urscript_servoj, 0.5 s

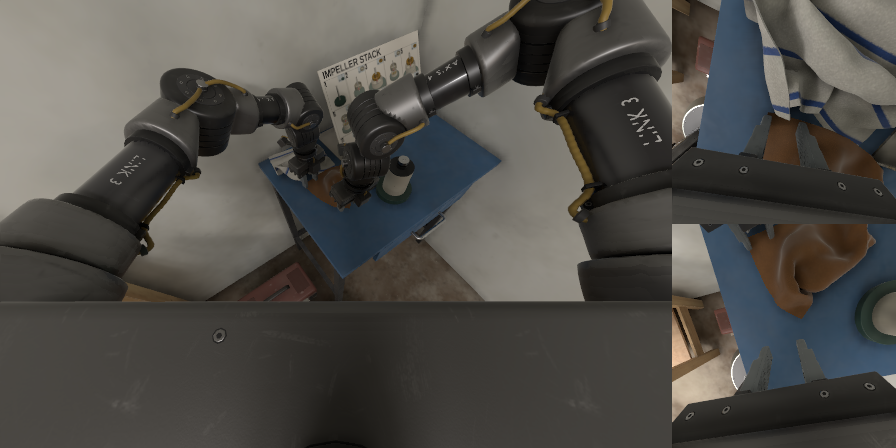R joints 103 4 -123 112 -51 -10 -21, 464 -32 910, 17 12 -98, 58 -81 0, 35. L joints 85 -2 -121 51 -62 14 14, 618 89 817, 0 0 -100, 72 -69 0, 36. Torso joints 764. Base. Head 0 62. Camera 115 0 1440, 47 0 -88, 0 -100 0
servoj([1.8063, 0.0631, -2.1422, 1.9503, -0.8957, -0.1738, -0.3737]) # right
rq_move(173) # right
servoj([1.4787, -0.0296, -2.1093, 0.8908, -1.0841, 0.2518, 0.2460]) # left
rq_move(173) # left
set_torso([0.764])
set_base([0.000, 0.000, 0.0000])
set_head([-0.0009, 1.0807])

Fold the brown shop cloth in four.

servoj([1.8061, 0.0630, -2.1424, 1.9494, -0.8958, -0.1732, -0.3741]) # right
servoj([1.4667, -0.0344, -2.1146, 0.8761, -1.0768, 0.2515, 0.2407]) # left
set_base([0.000, 0.000, -0.0003])
